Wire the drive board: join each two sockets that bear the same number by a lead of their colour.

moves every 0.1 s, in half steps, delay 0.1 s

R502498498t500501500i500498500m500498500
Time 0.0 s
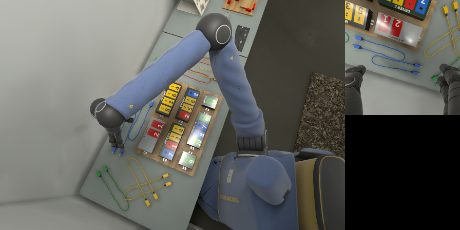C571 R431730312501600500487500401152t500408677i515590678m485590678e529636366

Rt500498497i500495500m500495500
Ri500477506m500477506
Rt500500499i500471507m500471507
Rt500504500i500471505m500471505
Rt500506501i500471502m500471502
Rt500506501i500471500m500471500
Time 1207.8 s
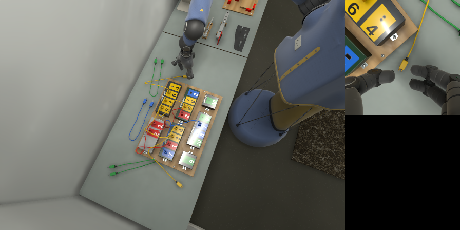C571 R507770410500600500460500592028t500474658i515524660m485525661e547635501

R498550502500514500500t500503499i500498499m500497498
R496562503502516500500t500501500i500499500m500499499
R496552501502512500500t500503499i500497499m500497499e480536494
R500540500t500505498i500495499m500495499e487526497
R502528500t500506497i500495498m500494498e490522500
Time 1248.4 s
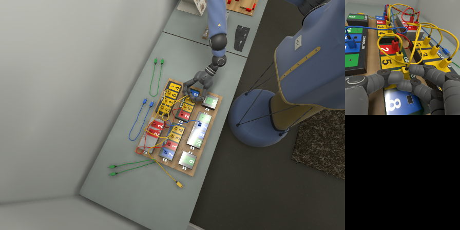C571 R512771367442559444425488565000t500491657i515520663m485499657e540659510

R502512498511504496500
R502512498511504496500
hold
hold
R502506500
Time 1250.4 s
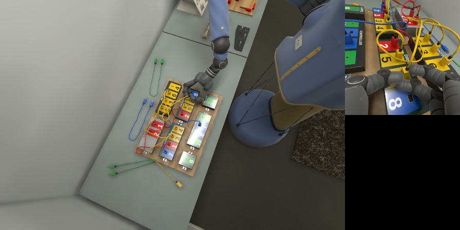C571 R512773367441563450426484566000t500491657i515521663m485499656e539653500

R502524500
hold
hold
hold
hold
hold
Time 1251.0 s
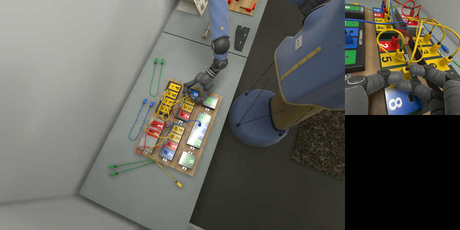C571 R513773367441563450426483566000t500491657i515521662m485499656e539653500

R500522500
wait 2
R500518500
R500514500
R500510500
R500506500499502496500
R500502500
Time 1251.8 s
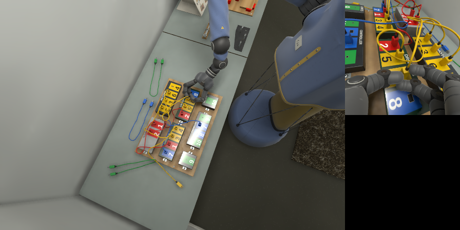C571 R513773367441564450426483565000t500491657i515521662m485499656e539652500

R500498500
hold
hold
hold
R502498498
R502496498
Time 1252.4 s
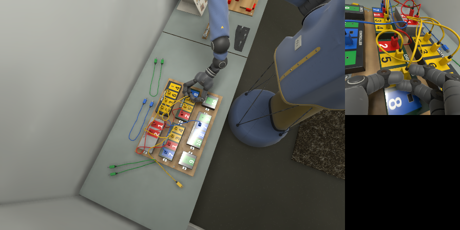C571 R512772367442564450426485566000t500491657i515521663m485499656e539652500

R502494498
R502494500
hold
hold
R502498498504500499500
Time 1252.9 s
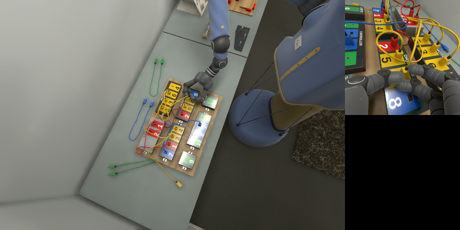C571 R512772367442564450427485566000t500491657i515520664m485499656e540651500

R502498498508502500500
R504498497510504500500
R504498497512504500500
R504500497512504498500
R504500499510504498500t500513492i500480489m500494497
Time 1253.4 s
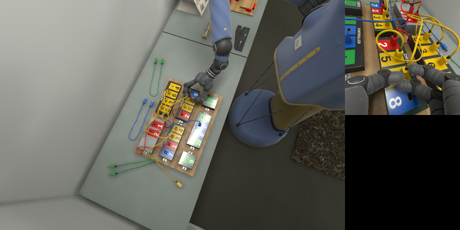C571 R513772367441568456428480566000t500491657i515520664m485499656e539646493

Rt500511494i500482490m500496498
hold
Rt500513492i500480489m500494497
R502500498502500502500t500515491i500479488m500493496
Rt500516489i500477486m500491494
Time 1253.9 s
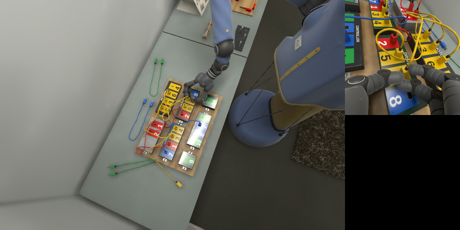C571 R513772368441570459428479567000t500491657i515520664m485499657e540643489

hold
Rt500516489
hold
R502504500
R502506500
R502508500
R502510498
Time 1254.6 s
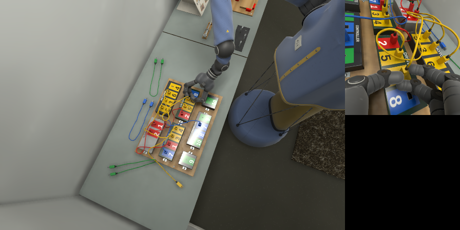C571 R513772368441570459429478567000t500491657i515520664m485499656e540643487

R502510498e496508503
R502512498e496508503
Re495512505
hold
hold
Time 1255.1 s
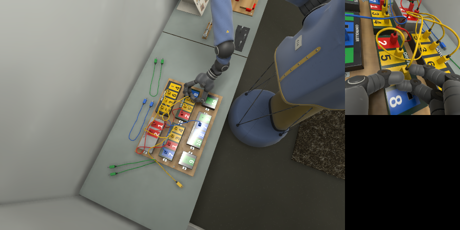C571 R513772368440569459429478567000t500492656i515521664m485499656e539643487

hold
R502512498
R502514498
R502516498
hold
R502518498
hold
R502518498
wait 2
R502514500
R502510500
R502508500
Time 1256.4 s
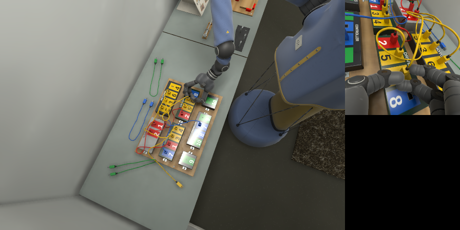C571 R513772368440569460429477567000t500492656i515521663m485499656e539643487

R502504498
R502500498
R502496498
R502496498500500498500
hold
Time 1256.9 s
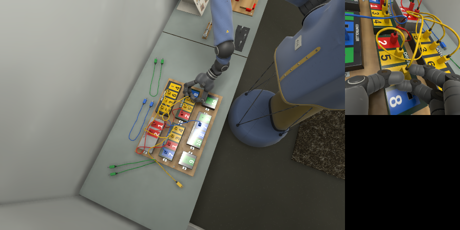C571 R513772368441570460429478566000t500492656i515521663m485499656e539643487

hold
R502496498t500513492i500479489m500494497
R502494498t500510495i500482491m500497499
R502492498t500509495i500483491
R502492498
